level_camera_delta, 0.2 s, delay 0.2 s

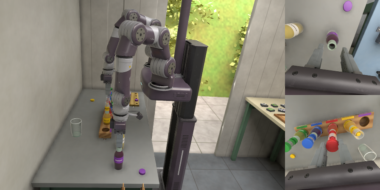R -183 519 1244, 1 100 1, 6 1 -100, 31. L -61 588 811, 0 100 1, 6 1 -100, 46. Base. Camera 744, 3 39 92, 100 -8 0

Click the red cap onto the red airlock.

R501529500500500500470 L499500500 B500500500
